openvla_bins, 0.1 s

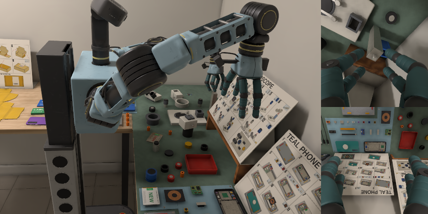R 214 -15 728, -7 89 46, -14 -46 88, 112, tips 19 -66 131, 19 66 131, -19 66 131, -19 -66 131. L 296 -102 1434, 6 95 31, 78 -24 58, 34, tips 19 25 131, 19 -25 131, -19 -25 131, -19 24 131. Base. Camera 1530, 7 -89 -46

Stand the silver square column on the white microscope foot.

128 128 128 128 128 128 255 128 128 128 128 128 128 128 128 128 128 128 128 128 134 131 128 127 126 77 128 128 128 128 128 128 128 128 128 128 128 128 128 128 128
